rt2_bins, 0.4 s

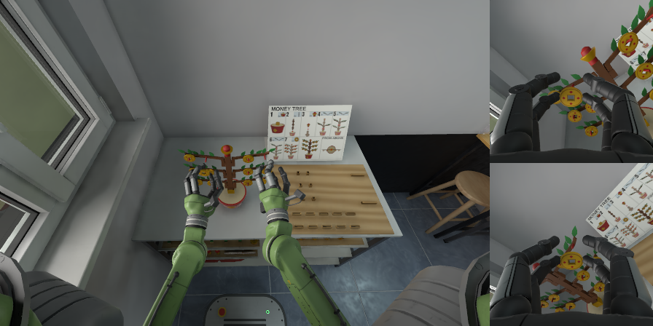R 493 -87 358, 100 2 -1, 1 -68 -74, 34, tips 18 -25 147, 18 25 147, -18 26 147, -18 -26 147. L 488 125 349, 99 -7 9, 1 -74 -68, 34, tips 18 25 147, 18 -25 147, -18 -26 147, -18 26 147. Base. Head 0 52. Camera 105 0 891, 61 0 -79, 0 -100 0

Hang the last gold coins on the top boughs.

0 148 128 127 135 130 133 185 128 128 128 128 128 128 128 128 128 128 128 127 149 127 127 130 132 133 186 128 128 128 128 128 128 128 129 127 128 128 128 128 128 128 128 128
